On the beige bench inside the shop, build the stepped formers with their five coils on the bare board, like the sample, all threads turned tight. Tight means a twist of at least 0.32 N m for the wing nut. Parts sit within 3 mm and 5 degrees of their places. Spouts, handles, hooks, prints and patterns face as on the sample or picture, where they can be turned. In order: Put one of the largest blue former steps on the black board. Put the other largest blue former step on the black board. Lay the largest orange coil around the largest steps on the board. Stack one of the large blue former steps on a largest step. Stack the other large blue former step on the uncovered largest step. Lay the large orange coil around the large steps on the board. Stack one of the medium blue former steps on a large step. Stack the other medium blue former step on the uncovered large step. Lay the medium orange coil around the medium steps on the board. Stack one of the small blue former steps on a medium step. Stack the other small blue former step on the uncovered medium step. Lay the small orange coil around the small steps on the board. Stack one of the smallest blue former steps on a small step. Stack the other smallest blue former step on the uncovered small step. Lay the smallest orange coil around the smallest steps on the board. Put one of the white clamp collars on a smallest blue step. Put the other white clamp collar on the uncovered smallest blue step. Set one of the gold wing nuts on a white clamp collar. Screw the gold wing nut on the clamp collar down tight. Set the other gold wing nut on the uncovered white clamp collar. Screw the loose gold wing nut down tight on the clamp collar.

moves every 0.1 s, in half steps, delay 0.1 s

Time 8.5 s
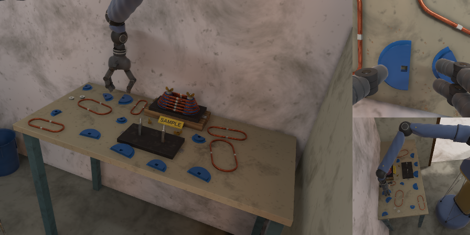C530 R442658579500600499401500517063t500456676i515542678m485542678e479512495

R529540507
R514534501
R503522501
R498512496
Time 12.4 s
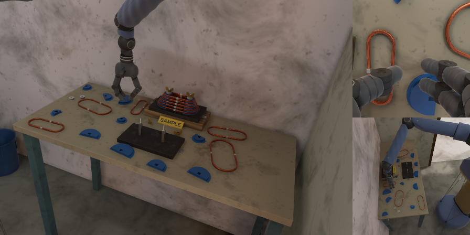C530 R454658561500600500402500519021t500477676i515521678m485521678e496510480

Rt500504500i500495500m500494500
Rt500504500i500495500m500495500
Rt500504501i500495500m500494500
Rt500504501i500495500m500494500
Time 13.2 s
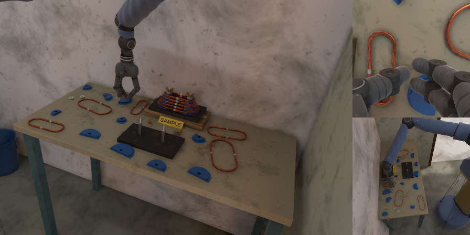C530 R454658560500600500402499519000t500488677i515509678m485508679e497510479

R481498528499496498500t500474500i500523500m500527500
R477502542499496498500t500477500i500525500m500525500
R481506549
R487508552
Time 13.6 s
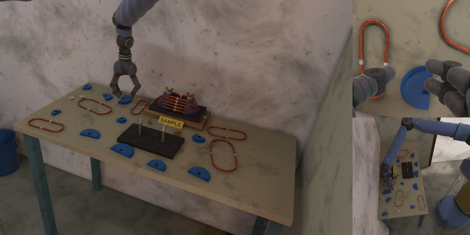C530 R451658566500600500401500517047t500464677i515532679m485534679e491511485

R494508548502498499500e460516539
R499508541e462512531
R503508532
R504506520
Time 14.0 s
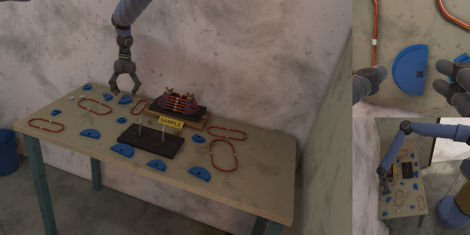C530 R449661576500600499401500516062t500457677i515542678m485542679e483514492

R501502511
R500498504
hold
hold
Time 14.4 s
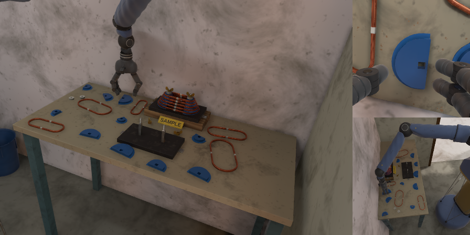C530 R450663581500600500401500516063t500457677i515542678m485542679e481515494

R498514496500502500500
R498532496
R499534498
R499526498
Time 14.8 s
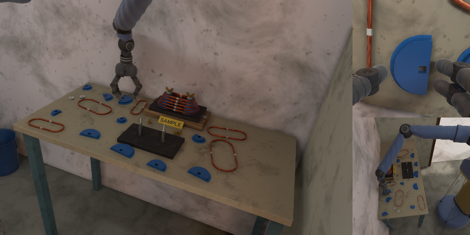C530 R450668581500600500401500517063t500457677i515542678m485542679e480518495

R496512497
hold
hold
Rt500505500i500496500m500495500
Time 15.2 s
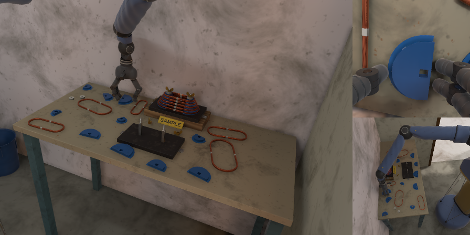C530 R450670581500600500401500517063t500457677i515542678m485542678e479521495

Ri500495500
Rt500506500i500495500m500495500
Rt500506500i500495500m500494500
Rt500506500i500495500m500494500
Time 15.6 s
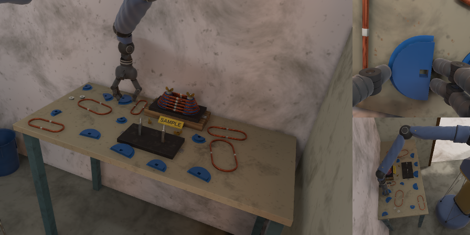C530 R450670581500600500401500517055t500461677i515538678m485538678e479521495

Rt500502500i500495500m500499500
Rt500505498i500498499m500497499
Rt500510497i500494498m500493498
Rt500516495i500490497m500489497
Rt500515496i500489498m500488497
R498496496
R497488495
